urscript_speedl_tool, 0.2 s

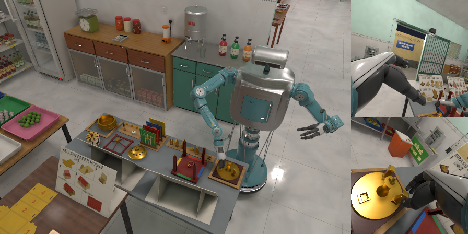R 291 1309 1071, 3 100 -5, 5 -5 -100, 27, tips 15 26 124, 21 68 125, 4 67 125. L 693 975 1018, -91 39 11, 28 41 87, 96, tips 15 12 123, 21 -106 124, 4 -106 125. Base. Camera 1404, 0 64 77, 100 1 0

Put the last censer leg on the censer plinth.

speedl(in_tool([0.003, 0.004, -0.090, 0.00, 0.00, 0.00]), a=5) # right
rq_move(184) # right
set_thumb([0.000, 0.000, 0.000]) # right
set_index([0.000, 0.000, 0.000]) # right
set_middle([0.000, 0.000, 0.000]) # right
speedl(in_tool([0.000, 0.000, 0.000, 0.00, 0.00, 0.00]), a=5) # left
rq_move(0) # left
set_thumb([0.000, 0.000, 0.000]) # left
set_index([0.000, 0.000, 0.000]) # left
set_middle([0.000, 0.000, 0.000]) # left
set_base([0.000, 0.000, 0.00])
